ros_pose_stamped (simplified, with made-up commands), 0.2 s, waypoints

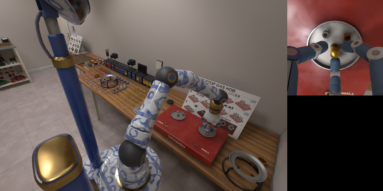R 573 -68 87, 8 1 -100, -24 -97 -3, 26, tips 0 -22 146, 18 10 147, -18 11 147. Base. Camera -114 -292 731, 51 65 -56, 79 -61 1
pose: {position: {x: 0.5728, y: -0.0676, z: 0.0873}, orientation: {x: -0.992, y: 0.123, z: -0.038, w: 0.010}}
gripper: {position: 0.0261}
thumb: {thumb_x: 0.0000, thumb_y: -0.0215, thumb_z: 0.1462}
index: {index_x: 0.0182, index_y: 0.0105, index_z: 0.1466}
middle: {middle_x: -0.0177, middle_y: 0.0105, middle_z: 0.1466}
base: {forward: 0.0000, left: 0.0000, turn_left: 0.000}

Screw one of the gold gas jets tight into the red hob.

pose: {position: {x: 0.5719, y: -0.0678, z: 0.0871}, orientation: {x: -0.993, y: -0.116, z: -0.029, w: 0.018}}
gripper: {position: 0.0263}
thumb: {thumb_x: 0.0000, thumb_y: -0.0216, thumb_z: 0.1462}
index: {index_x: 0.0181, index_y: 0.0104, index_z: 0.1467}
middle: {middle_x: -0.0178, middle_y: 0.0099, middle_z: 0.1458}
